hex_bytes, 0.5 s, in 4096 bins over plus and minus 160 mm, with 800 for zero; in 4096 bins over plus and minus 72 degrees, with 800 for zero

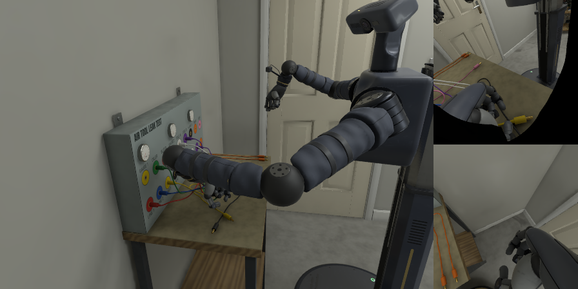R 261 319 1297, -14 85 -50, -40 42 82, 11, tips 17 28 106, 17 66 108, 6 43 74, -10 40 66, -22 39 60. L -4 468 708, 24 95 -21, -65 0 -76, 11, tips 18 -28 107, 17 -66 108, 6 -44 75, -10 -40 66, -21 -39 59. Base. Camera 1369, -2 35 94, 100 5 0

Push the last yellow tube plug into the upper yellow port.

805802802800800800E3280080080080080080080080080080080080080080080082E8059237CF7FC7F3E13800800800800800800800800800800800800800800800800800800
